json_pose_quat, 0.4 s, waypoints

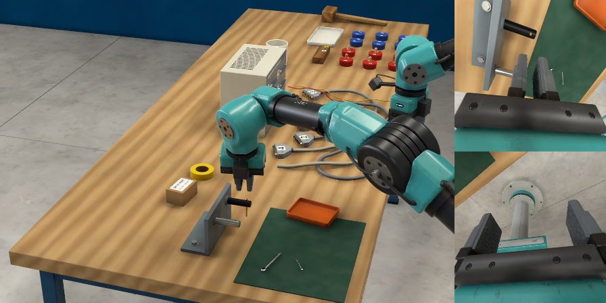R 602 -216 223, 0 0 -100, 0 -100 0, 94. L 829 109 156, 13 -28 -95, -87 -49 2, 13. Camera -66 1299 1004, 55 -70 -46, -78 -62 0
{"right": {"position": [0.602, -0.216, 0.223], "rotation": [0.000, 1.000, 0.000, 0.000], "gripper": 0.094}, "left": {"position": [0.829, 0.109, 0.156], "rotation": [0.088, 0.854, -0.497, 0.126], "gripper": 0.013}}

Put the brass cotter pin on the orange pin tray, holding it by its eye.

{"left": {"position": [0.846, 0.084, 0.137], "rotation": [0.098, 0.814, -0.554, 0.145]}}
